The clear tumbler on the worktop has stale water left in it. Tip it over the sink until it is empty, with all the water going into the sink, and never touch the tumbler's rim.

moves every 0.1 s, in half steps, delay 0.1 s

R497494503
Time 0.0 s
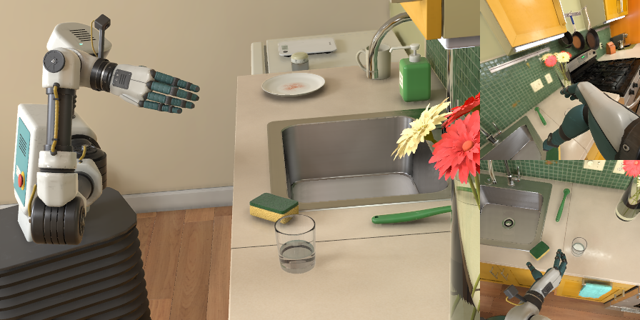C525 R459630617584546529543479412096t515488623i521606624m504606625r487607622l472604602e393679586

hold
hold
hold
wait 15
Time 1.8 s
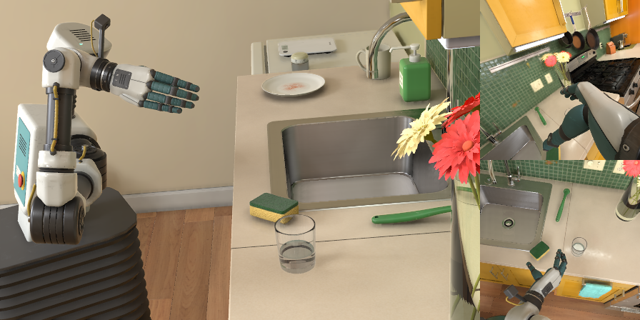C525 R459630617584546530543479412096t515488623i521606624m504606625r487607622l472604602e393679586

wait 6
R500496504500502500500
R504498505503504501500
R514504507506510504500
R526510508509518505500
R536518512511526506500
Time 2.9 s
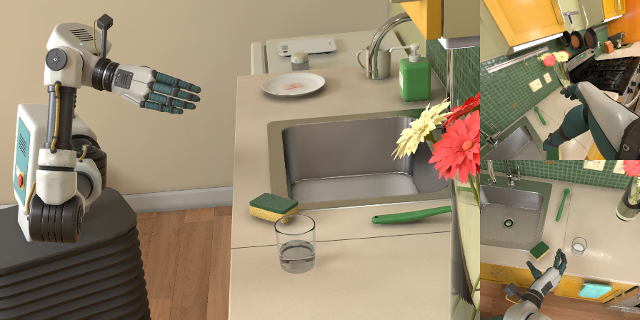C525 R461631617584547527539482410096t515488623i521606624m504606625r487607622l472604602e391676586

R541522515516532506500
R543526514518536507500
R545528513516536506500
R545532513515536504500
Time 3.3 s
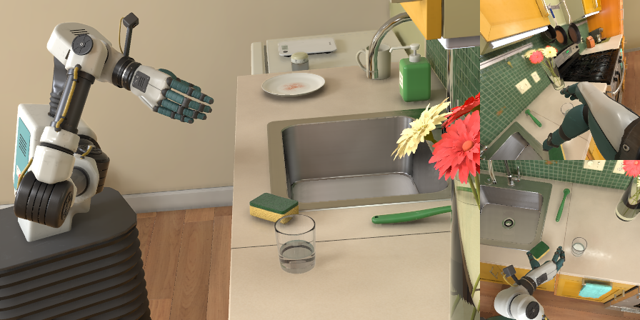C525 R470636619586549513519494402096t515488623i521606624m504606625r487607622l472604602e386662590

R547536512515536504500
R548540509515538504500
R550542509514538502500
R550544509513538501500
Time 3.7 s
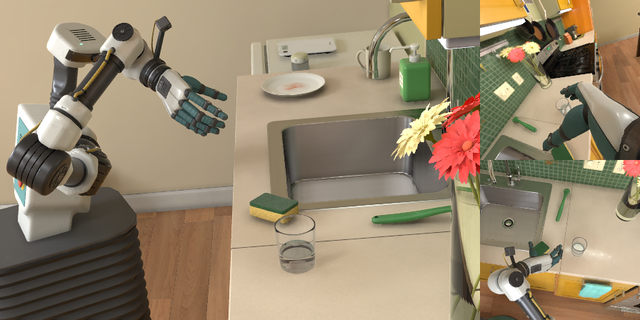C525 R480644620586551496494504400096t515488623i521606624m504606625r487607622l472604602e389647598

R549546507513538501500
R546548506513538499500
R542550506511538500500
R537550505508538499500
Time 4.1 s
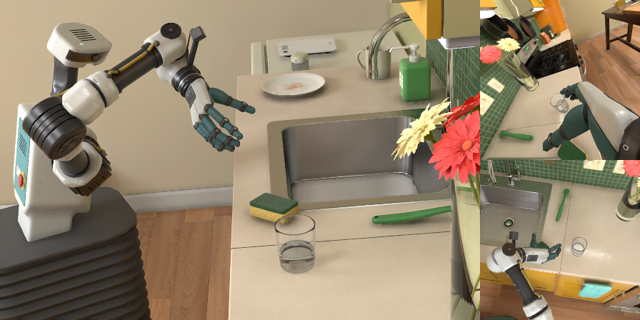C525 R490655620583552479468512406096t515488623i521606624m504606625r487607622l472604602e400635608

R535552504507540497500
R533552501505540498500
R531552495502540499500
R526552489500538500500
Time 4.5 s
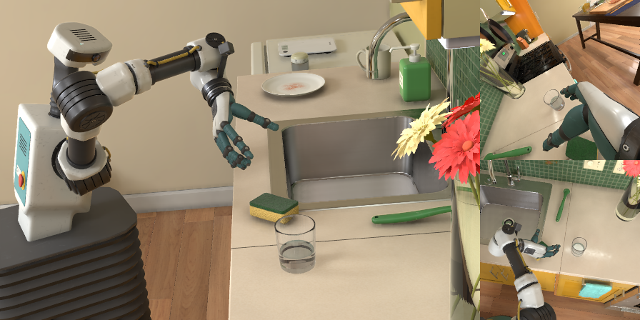C525 R497666620575553459444517419096t515488623i521606624m504606625r487607622l472604602e414629619

R522554481498540501500
R517556475496540502500
R515556469495538502500
R510554467493536503500
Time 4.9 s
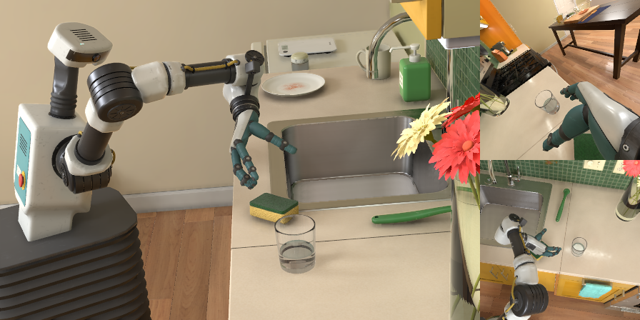C525 R501677615560552440424515437096t515488623i521606624m504606625r487607622l472604602e428632626

R504550465492534501500
R500540471492528501500
R497528477492522501500
R494516487495514502500
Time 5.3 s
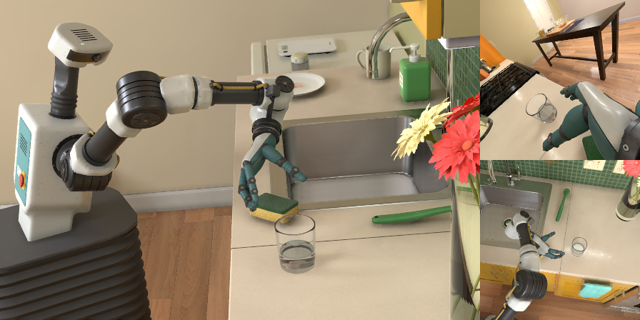C525 R502687608545549425412510454096t515488623i521606624m504606625r487607622l472604602e438638627

R495506493
R497500499500502500500
hold
hold
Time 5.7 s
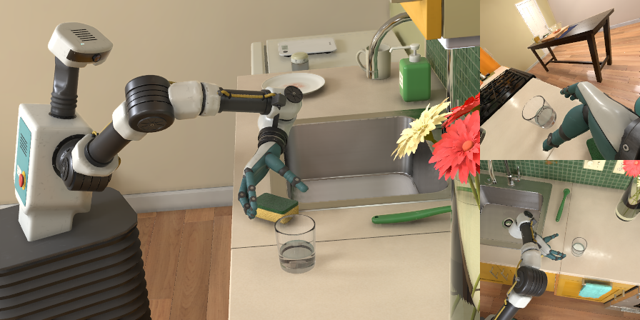C525 R502689606540549423410509458096t515488623i521606624m504606625r487607622l472604602e439639628

hold
hold
R496494500
R494492501
R495492502
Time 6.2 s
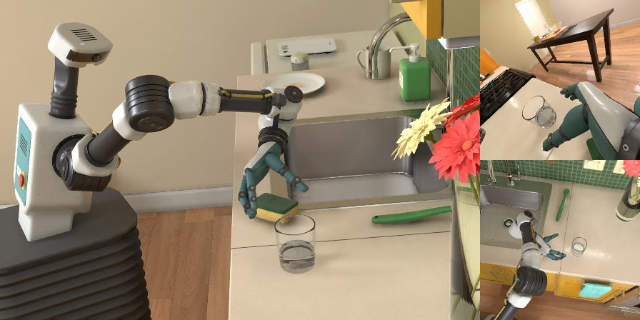C525 R502689606541549423410509458096t515488623i521606624m504606625r487607622l472604602e439639627

hold
hold
hold
R497500493
R497506484
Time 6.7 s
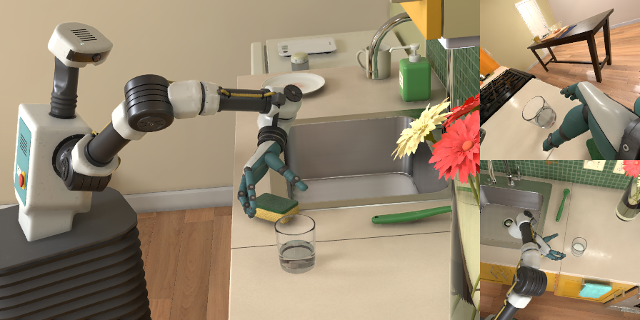C525 R502688606541549423410509458096t515488623i521606624m504606625r487607622l472604602e439639627

R503516466499498503500
R507524451495498504500
R510530443492496508500
R511530445491496510500
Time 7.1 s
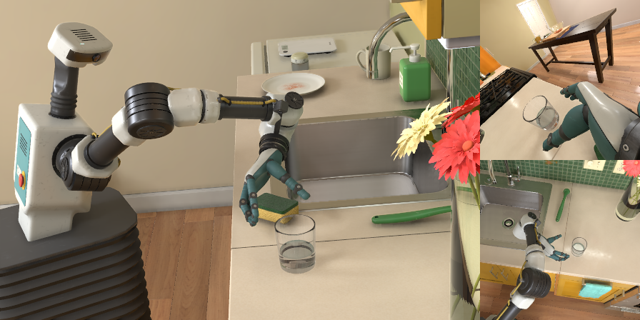C525 R503693599540548422410506457096t515488623i521606624m504606625r487607622l472604602e440644622

R512526449
R514524452495498504500
R514520457
R514518463
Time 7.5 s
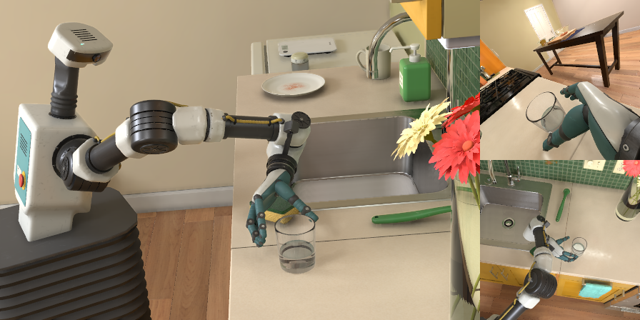C525 R506699588540547421411500455096t515488623i521606624m504606625r487607622l472604602e441650618

R511514471
R507510477
R504506485
hold
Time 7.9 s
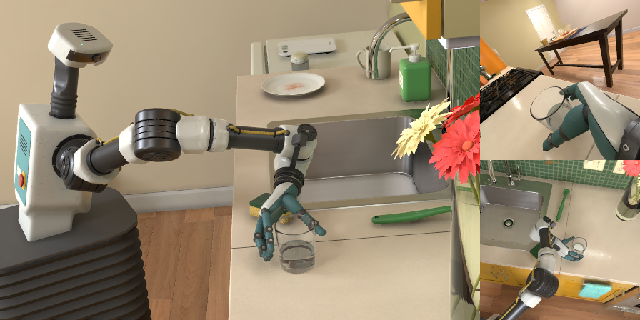C525 R509702582540547421411500455096t515488623i521606624m504606625r487607622l472604602e443653617

R497498499
hold
hold
Rt500505501i500495501m500495500r500495500l500497502
hold
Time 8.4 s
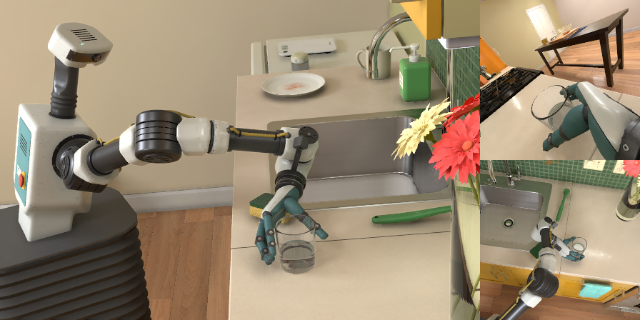C525 R509703582540547421411500455096t515489623i521605625m504606625r487606622l472604602e443653617

Ri500493501m500495500r500495500l500497502
Rt500506500i500494500m500495500r500495500l500496502
Rt500506500i500495500m500495500r500495500
Rt500506500i500496500m500495500r500495500l500497502
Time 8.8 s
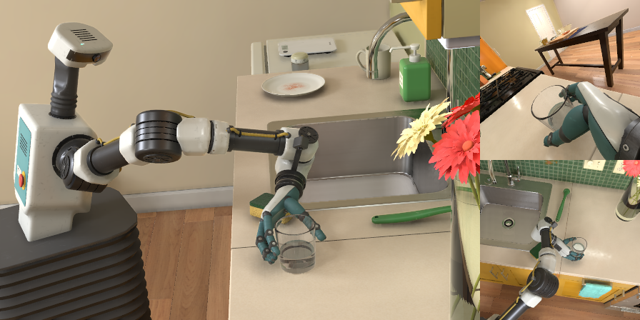C525 R509703582540547421411500455085t515497624i521596625m504598625r488598622l472599605e443653617

Rt500506500i500495500m500495500r500495500
Rt500506500i500495500m500495500r500495500l500498501
Rt500506500i500496500m500495500r500495500l501495502
Rt500506500i500501500m500495500r500495500l500495502
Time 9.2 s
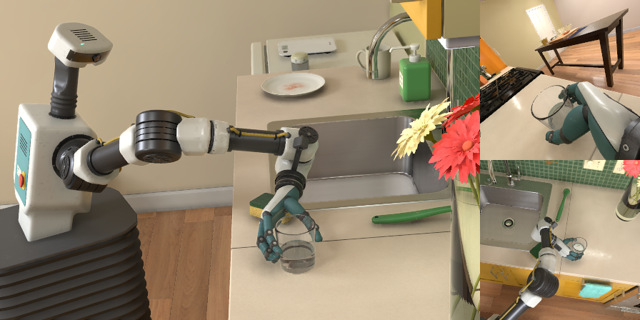C525 R509703582540547421411500455074t515504624i521592625m504592625r488592622l472595607e443653617

R498496501t500506500m500495500r500495500
Rt500501500m500499500r500495500l500495501
Rt500512500i500493500m500497500l500498500
Rt501524498i500486500m500494499l500499500
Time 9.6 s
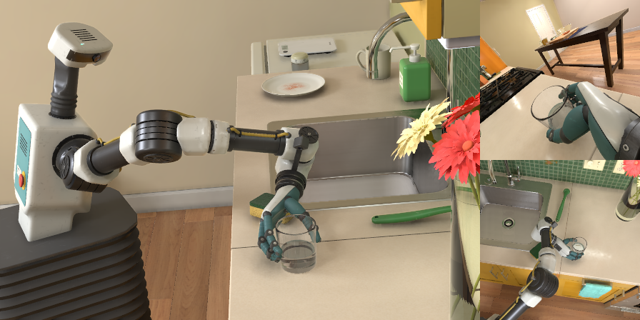C525 R509703582540547421411500455071t515506624i521592625m504591625r488588622l473586610e443653617

Rt502534495i500482500m500491499r500496500
Rm500491499
Rt502534494i499482499m500489499l499501499
Rr500495500l499502499
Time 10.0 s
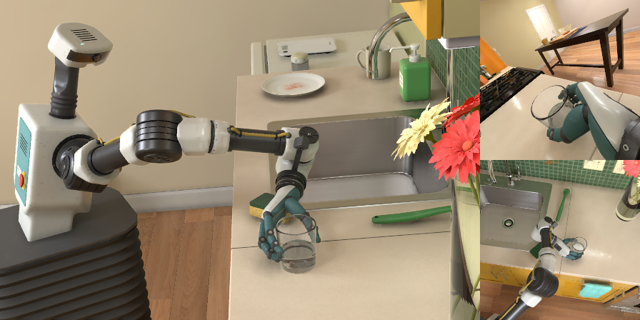C525 R509703582540547421411500455067t515508624i521590625m504590625r487588622l473584611e443653617

Rl499502499
Rl499503498
hold
hold
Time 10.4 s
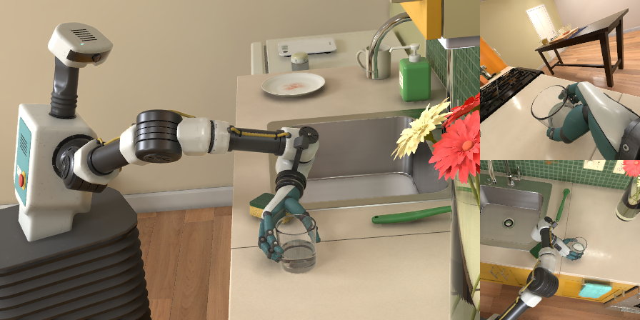C525 R509703582540547421411500455067t516508624i520590625m504590625r487588622l473583611e443653617

hold
R496492502
R496484502
R496466502
R499444507500496500500
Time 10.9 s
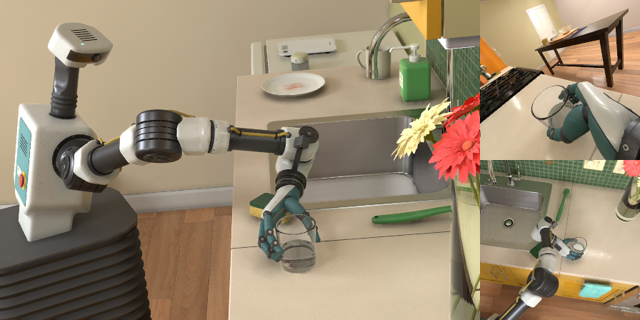C525 R509702582540547421411500455067t515508624i520590625m504590625r487588622l473583611e442652617

R503422521500488500500
R508408538500478500500
R516416550499470498500t501533494l499503498
R520436559499464498500
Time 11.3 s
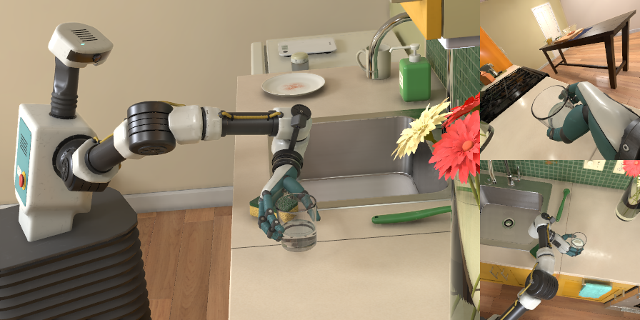C525 R511687587547547426416500446067t515508624i520590625m503590625r487588622l473583611e437644619

R524458564498460501500
R525468566498458501500
R525474566500460500500
R524478564502460499500
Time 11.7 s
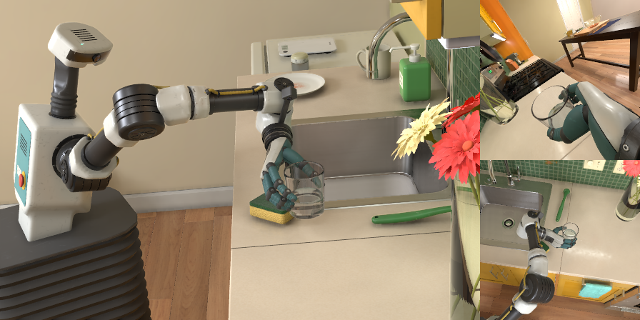C525 R517680600566547441433499425067t515508624i520590625m503590625r487588622l473582611e432638621

R524482564499458498500
R526486563499458498500
R526488565500458500500
R526488565500460500500
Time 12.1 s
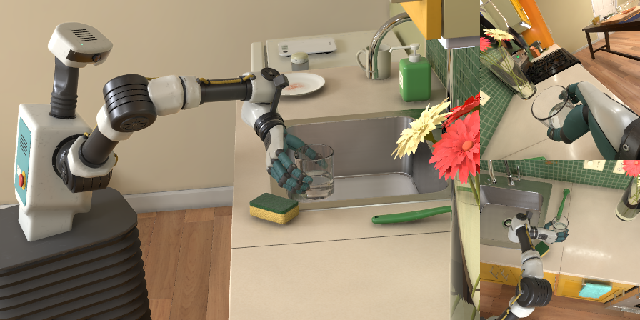C525 R524677613580547461457500410067t515508624i520590625m503590625r487588622l473582611e429634623

R526490563500460500500
R526492563500458500500
R526494563500458500500
R526494563500458500500
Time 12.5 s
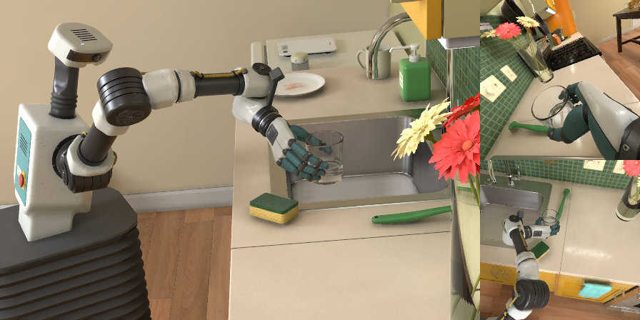C525 R530677627587547485483500401067t515508624i520590625m503590625r487588622l473582611e427632624

R527496562502460499500
R527496562502458499500
R528498564500458500500
R528496564499458498500
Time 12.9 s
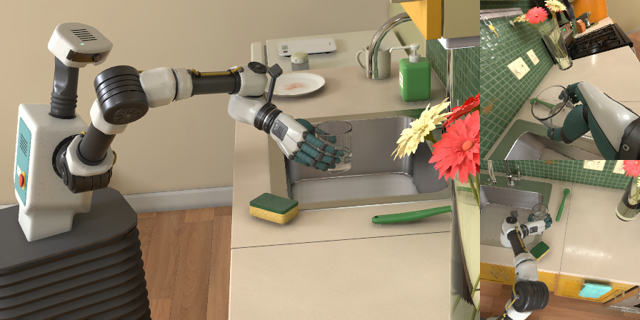C525 R536677640588547510511500401067t515508624i520590625m503590625r487588622l473582611e426632624

R529498561499460498500
R528498560500460500500
R527500556500462500500
R525500552502466499500
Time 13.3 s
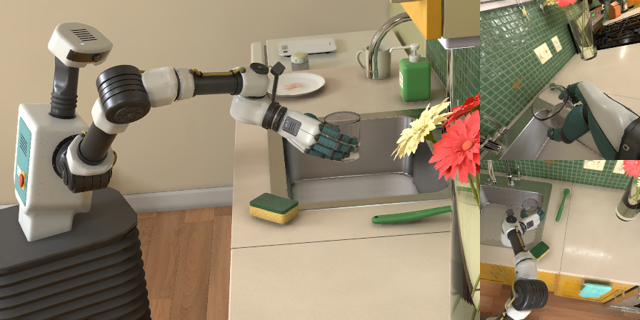C525 R542678653581547533538500408067t515508624i520590625m503590625r487588622l473583611e428632625

R520498539502474499500
R513498529500480500500
R505496517500488500500
hold
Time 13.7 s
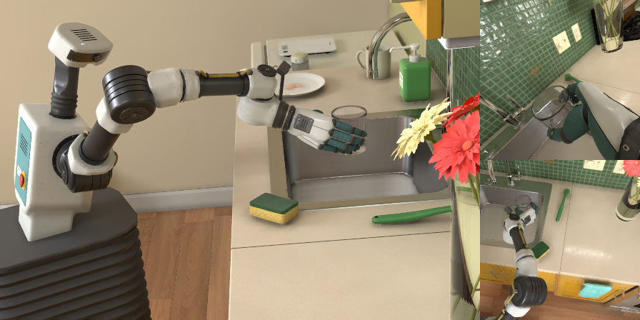C525 R546679661575547547553500415067t515508624i520590625m503590625r487588622l473583611e430633626

R499494503
hold
hold
hold
